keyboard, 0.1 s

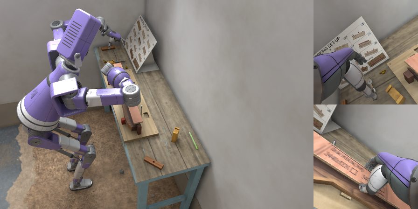R -122 1199 1289, -1 100 -1, 94 1 33, 50, tips 16 24 124, 23 89 126, 6 89 125, -10 42 56. L -218 1135 1682, 1 100 0, -95 1 -32, 93, tips 15 7 124, 23 -101 126, 7 -101 126, -10 -41 66. Base. Camera 2107, 5 72 70, 100 -7 0

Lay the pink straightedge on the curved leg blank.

R> a1 f2 x15 L> x1
